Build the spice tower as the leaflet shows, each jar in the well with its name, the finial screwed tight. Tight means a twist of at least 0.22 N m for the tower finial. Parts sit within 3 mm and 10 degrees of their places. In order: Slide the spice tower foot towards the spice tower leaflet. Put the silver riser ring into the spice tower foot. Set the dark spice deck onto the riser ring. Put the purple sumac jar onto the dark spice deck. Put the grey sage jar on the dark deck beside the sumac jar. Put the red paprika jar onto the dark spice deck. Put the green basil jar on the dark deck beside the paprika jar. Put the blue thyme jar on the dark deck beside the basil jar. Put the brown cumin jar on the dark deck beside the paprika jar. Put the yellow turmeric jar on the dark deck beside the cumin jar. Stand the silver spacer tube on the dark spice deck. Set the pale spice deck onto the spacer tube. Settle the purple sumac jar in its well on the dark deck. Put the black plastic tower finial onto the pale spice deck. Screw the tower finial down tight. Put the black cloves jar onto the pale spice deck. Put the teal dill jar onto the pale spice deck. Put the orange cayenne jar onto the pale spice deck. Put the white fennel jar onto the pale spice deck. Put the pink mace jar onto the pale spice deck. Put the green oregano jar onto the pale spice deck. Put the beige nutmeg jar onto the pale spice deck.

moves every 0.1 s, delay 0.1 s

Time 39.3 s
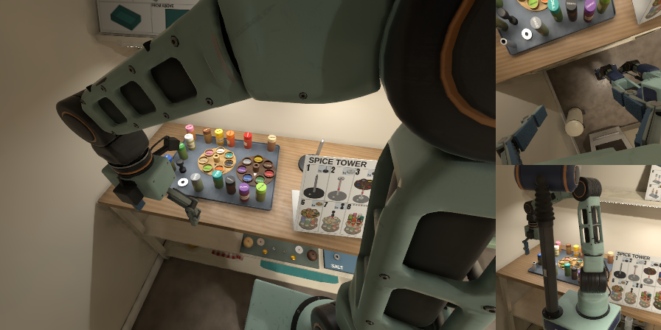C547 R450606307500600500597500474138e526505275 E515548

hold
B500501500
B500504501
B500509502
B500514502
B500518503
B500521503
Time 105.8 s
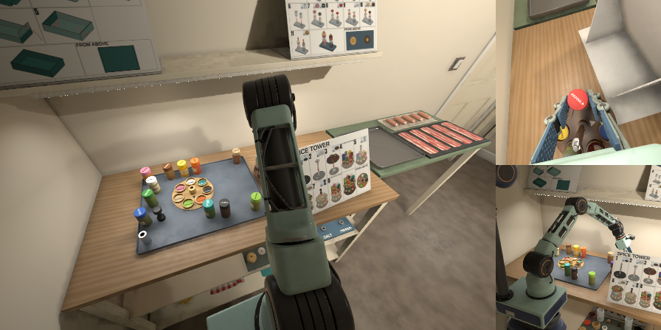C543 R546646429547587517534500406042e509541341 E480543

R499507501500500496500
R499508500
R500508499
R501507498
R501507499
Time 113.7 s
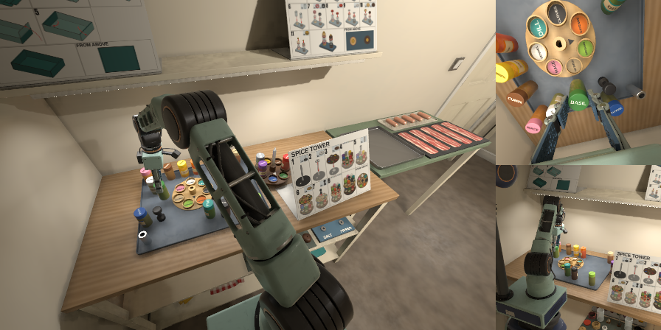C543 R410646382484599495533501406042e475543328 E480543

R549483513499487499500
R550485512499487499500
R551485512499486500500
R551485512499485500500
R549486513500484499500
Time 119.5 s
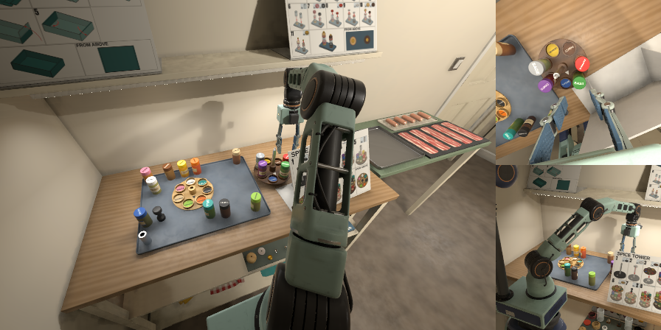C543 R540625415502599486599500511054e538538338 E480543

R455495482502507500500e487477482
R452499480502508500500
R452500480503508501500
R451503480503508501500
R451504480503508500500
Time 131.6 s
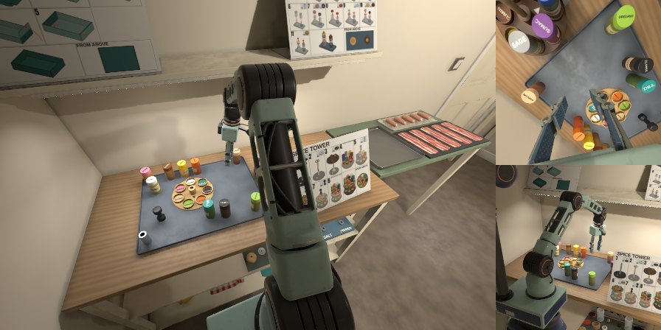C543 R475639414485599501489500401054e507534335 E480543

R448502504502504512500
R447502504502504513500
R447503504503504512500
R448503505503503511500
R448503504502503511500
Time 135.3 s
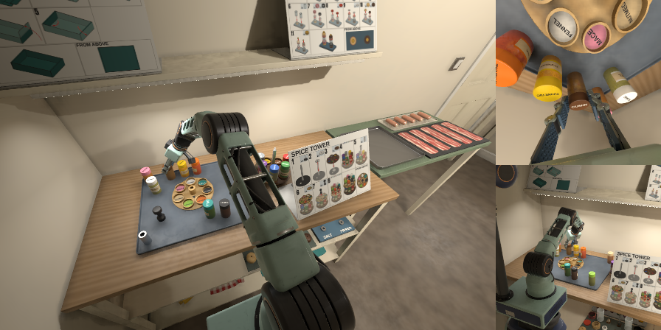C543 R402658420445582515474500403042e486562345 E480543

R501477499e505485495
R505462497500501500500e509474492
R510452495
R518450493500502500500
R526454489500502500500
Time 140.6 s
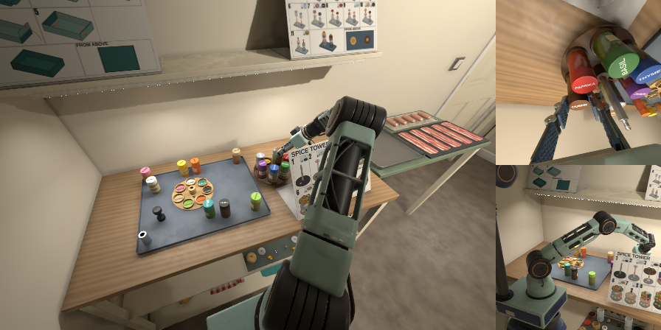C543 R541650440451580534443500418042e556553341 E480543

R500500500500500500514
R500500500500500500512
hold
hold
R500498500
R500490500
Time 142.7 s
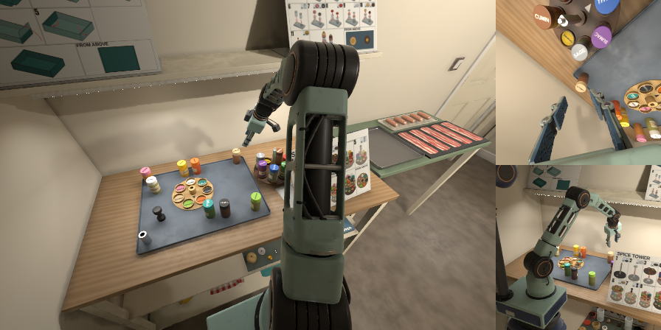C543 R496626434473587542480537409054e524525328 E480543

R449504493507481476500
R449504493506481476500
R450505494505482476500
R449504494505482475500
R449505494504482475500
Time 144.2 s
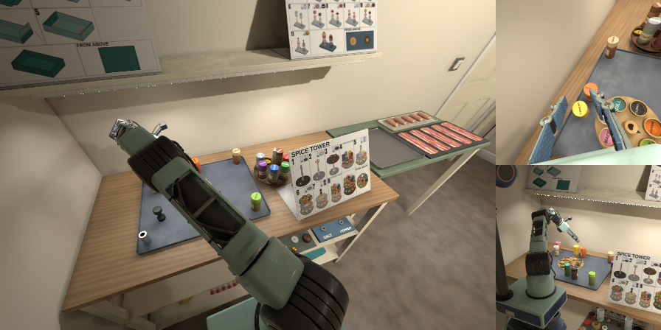C543 R418642424533577555586500449054e454569324 E480543

R497510500
R499505500
hold
hold
hold
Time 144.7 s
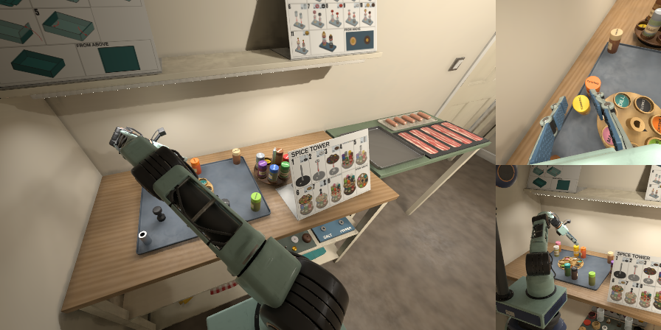C543 R416647424533577555586500450054e453574324 E480543

hold
R500509500
R500518500
R500523500
R500521500
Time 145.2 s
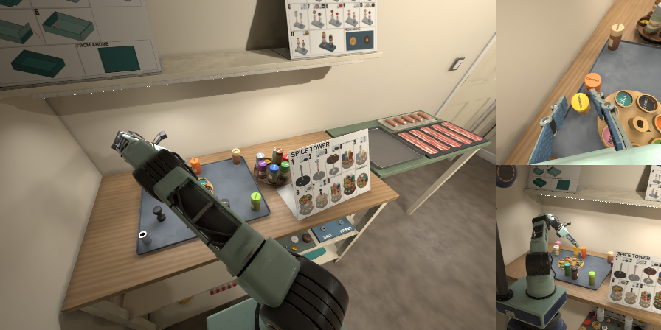C543 R416652424532577555586500450054e453576324 E480543

R500516500
R500510500
R500505500
hold
hold
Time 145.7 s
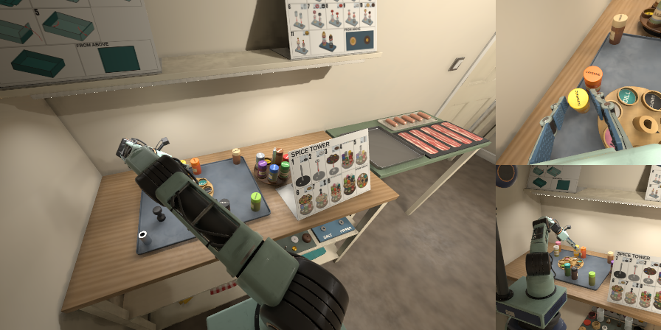C543 R416658424532577555586500450054e452580325 E480543

hold
R500499500500499500479
hold
hold
hold
hold
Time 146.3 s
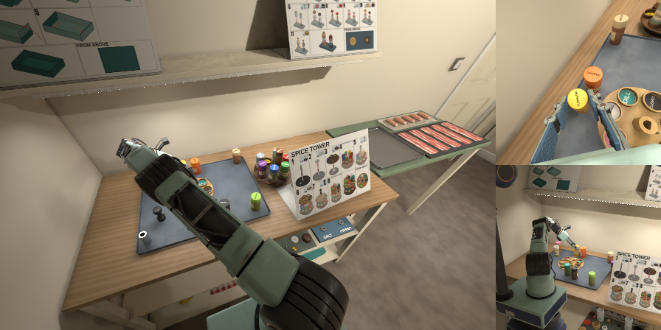C543 R416658424532577556587500450043e452579325 E480543

hold
R500495500
R500485500
R500470500500501500500
R501457500500502500500
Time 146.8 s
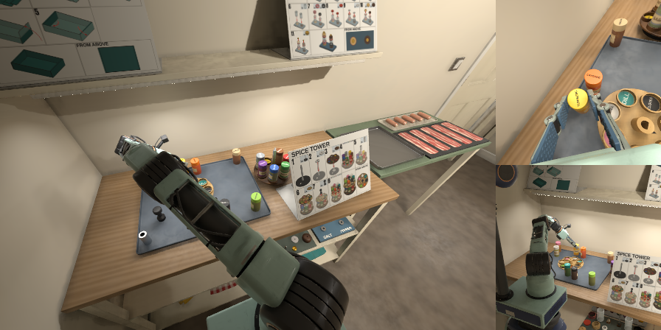C543 R416654424532577556587500450042e452577324 E480543

R507451501500503500500
R517454503500504500500
R529462505500504500500
R540472507500505500500
R548482508500505499500
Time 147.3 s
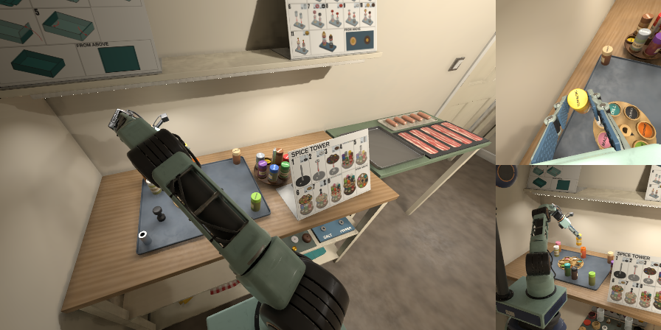C543 R425631425535577554584501445042e456562323 E480543

R552491509500505499500
R553495509500506500500
R553497509500506500500e521480505
R553497509500506500500
R554497509499507500500
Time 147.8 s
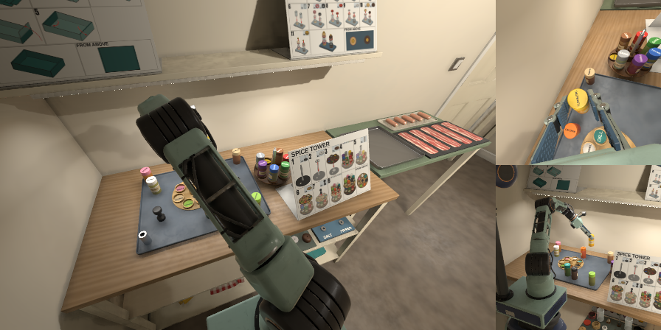C543 R454627430540576550578500437042e467546323 E480543

R552497508499506499500
R553498509500506499500
R554497508500506500500
R553497509500506500500
R553497509500506500500
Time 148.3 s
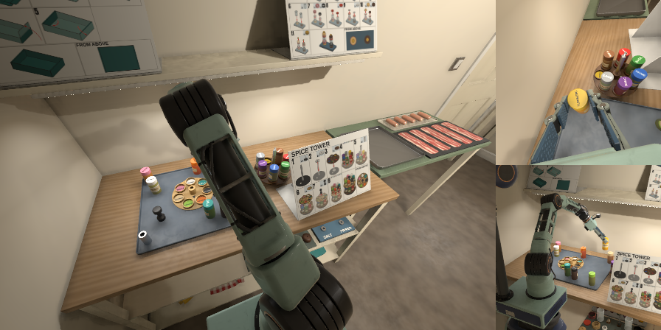C543 R483625435546577545570500428042e477540326 E480543

R553497509500506500500
R553498508500506500500
R553500509500505499500
R548505508501504499500
R541512507501504500500
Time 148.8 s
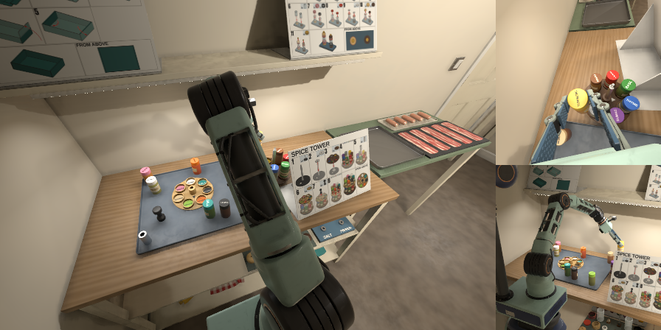C543 R513625440551577539562500421042e487538332 E480543

R530521505500503500500
R515531503500503500500
R504535501
R500532500
R500524499
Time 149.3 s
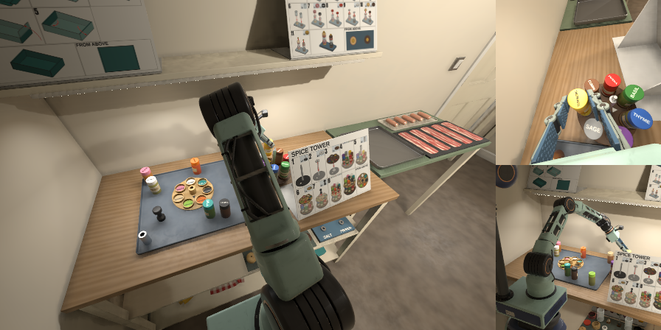C543 R524640442553577537558500418042e490545338 E480543

R500515499500500500500
R499508500
R499503500e503500502
hold
hold
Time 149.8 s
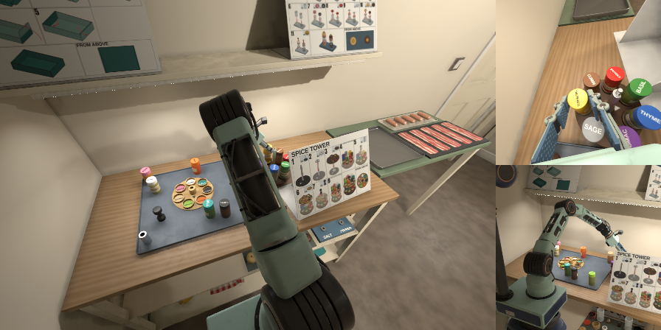C543 R523646442553576537558500418042e489549340 E480543

hold
R500500500
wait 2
R501503499
R501507498
R501508499
R500508500
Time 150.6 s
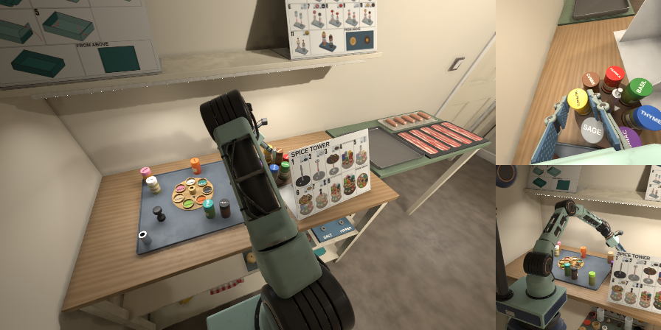C543 R524648442553577537558500418042e489550341 E480543

R500508500
R500508500
R500505500
hold
hold
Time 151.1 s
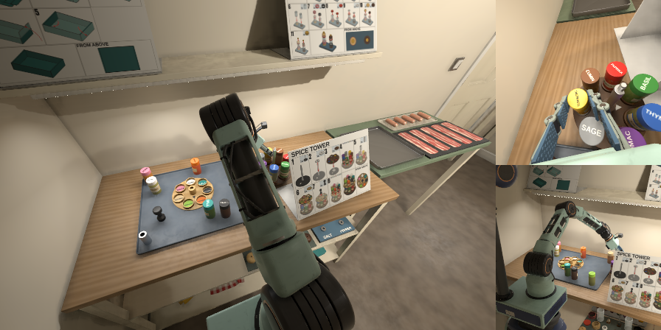C543 R524652442553576537558500418042e488552342 E480543

hold
R500502500500500500514
R500502500500500500512
hold
R500500500
hold
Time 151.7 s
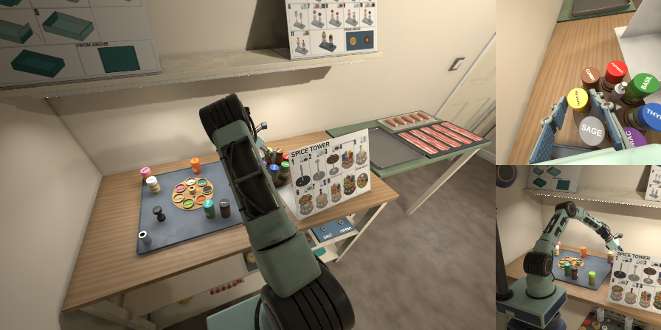C543 R524652442553576537558500418054e488552342 E480543

hold
R500494500
R500485500
R499474499500500501500
R498465499
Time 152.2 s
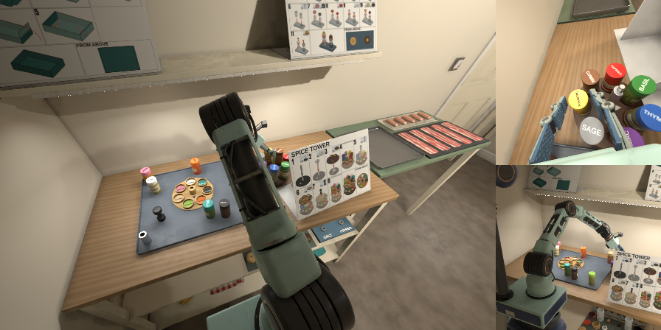C543 R524649442553576537558500418054e488550341 E480543

R494465495499501502500
R487471489498501502500
R478478481497501503500
R469485473497501504500
R464490467497502504500
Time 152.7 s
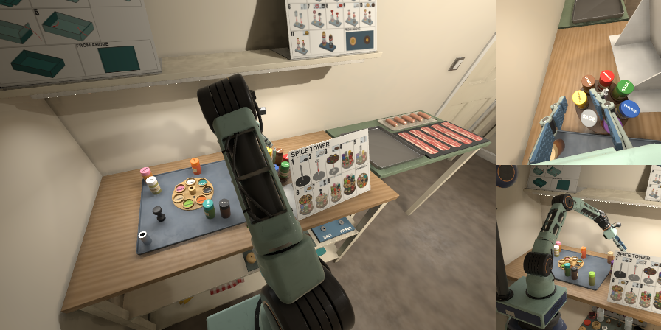C543 R518633437550579535557501418054e490539334 E480543

R462495466497502504500
R460499465496502505500
R460502464495502506500
R460504464495502506500
R461505465496502506500
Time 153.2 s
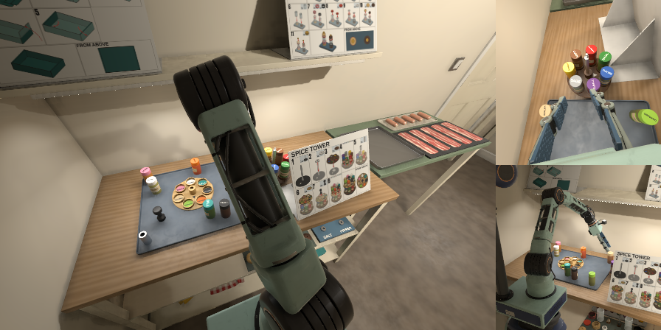C543 R497630418543586529555501416054e485530322 E480543

R460506465495503506500e498493488
R461506466495502506500
R461508466495502507500
R461508465496502507500
R460508465496502507500
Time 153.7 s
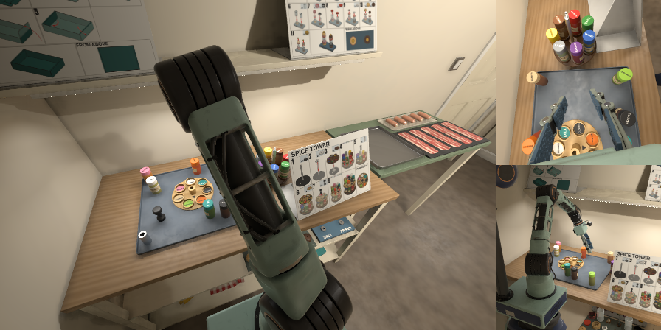C543 R475633399533592521552500414054e483525315 E480543

R461508466495502507500
R461509466495502507500
R462510466496502507500
R461509465496502507500
R461509465496502507500
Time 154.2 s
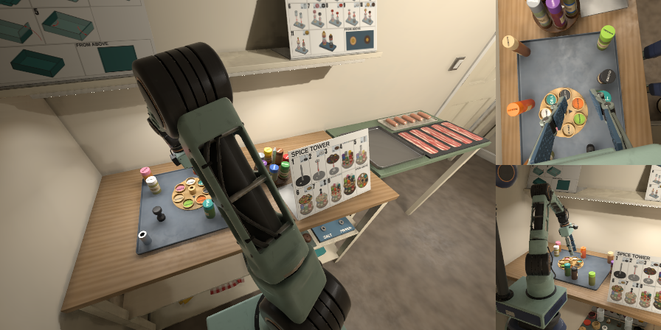C543 R453638379522597513548501413054e480524309 E480543

R461510465496502506500
R461510465496502506500
R460509466497502506500
R461509466497502506500
R460510465497501506500
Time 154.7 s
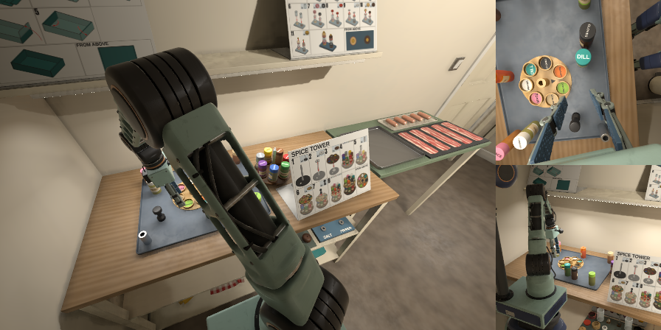C543 R431643360511599506545500411054e475524305 E480543

R461511466497501506500
R462511467498501505500
R465511469498501504500e489507496
R470510473498501503500
R476510479
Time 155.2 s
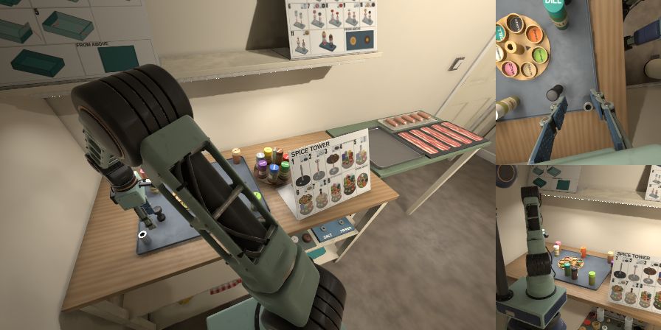C543 R410649342502600501543500410054e468528301 E480543

R484510486
R492509493500500501500
R498506499
R500503500
hold
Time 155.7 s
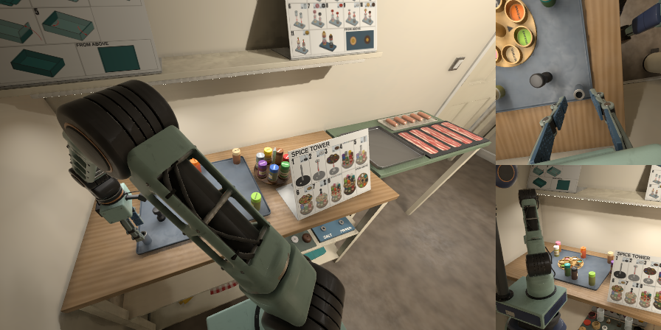C543 R403654335501600500542500409054e463531300 E480543

hold
hold
hold
R500507499500500500490
R500514499
R500517499
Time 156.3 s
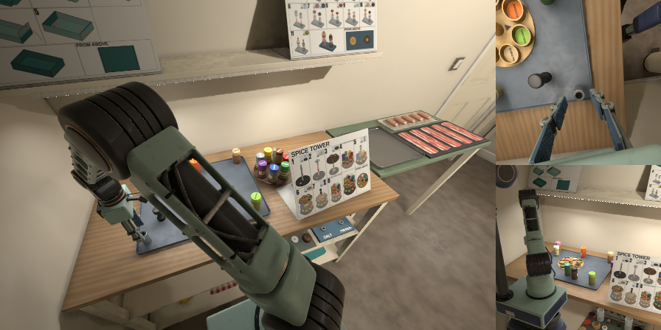C543 R403656335500600500542500409053e463532300 E480543

R500516500
R500512500
R501508500
hold
hold
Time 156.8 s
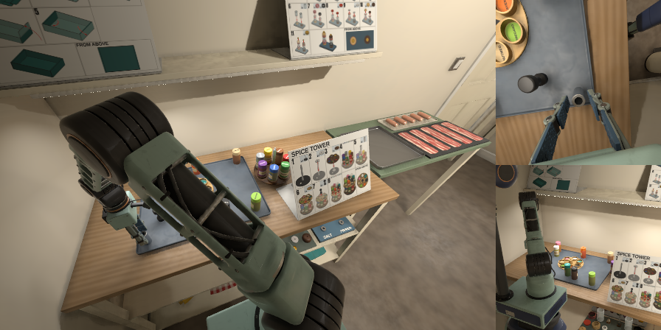C543 R403663335500600500542500409044e460535301 E480543

hold
R500500500500500501474
hold
R500500500
hold
hold
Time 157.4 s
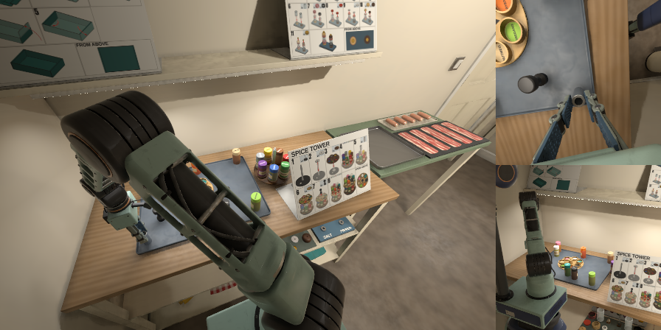C543 R403662335499600500542500409027e460535302 E480543

hold
R502496502
R507488505
R516481511
R527477519
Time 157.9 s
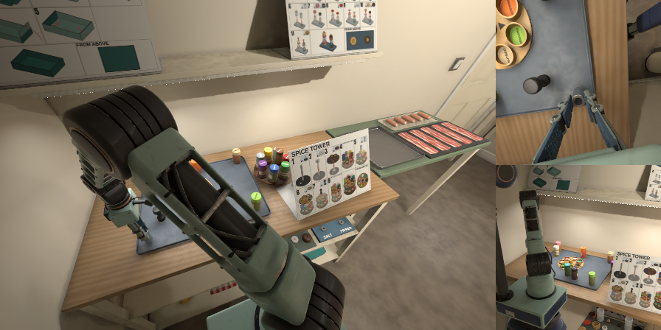C543 R405659336499600500542500409027e462533302 E480543

R534476524
R538478527
R539480527
R540482528
R540483528
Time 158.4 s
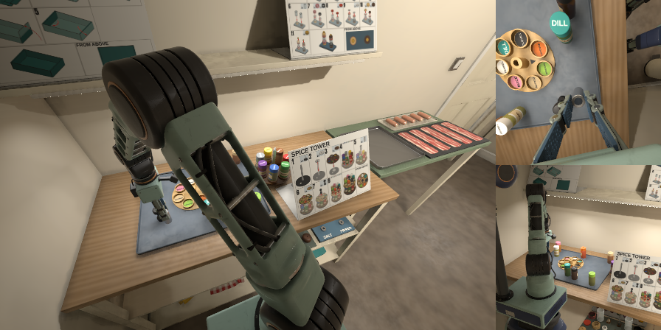C543 R425647350499600500542501409027e476523304 E480543

R540483529500500499500
R540484529
R540485528
R541485529
R541485529
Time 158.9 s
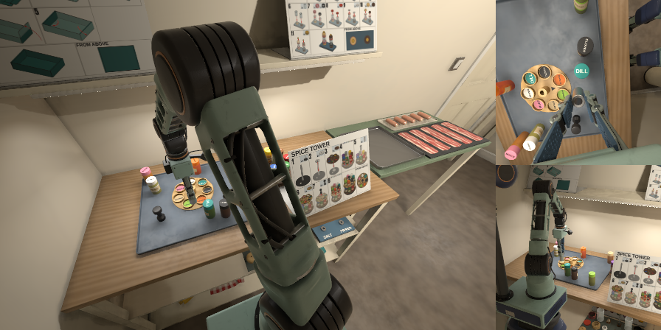C543 R447638366499600500542500409027e488518307 E480543

R540485529
R540486529
R541487529
R541487529
R540486528
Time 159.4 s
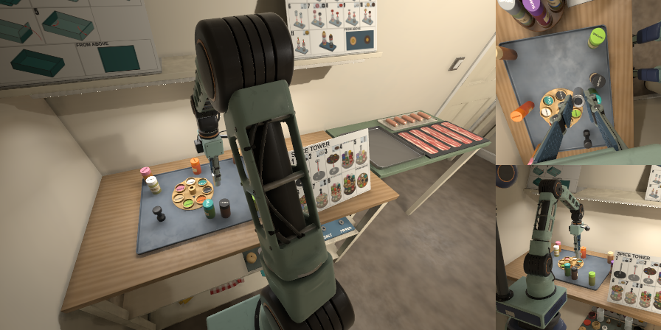C543 R470630382499600500542500409027e498517311 E480543

R541486529500500499500
R541487529e516504514
R542487530
R541487529
R541487529
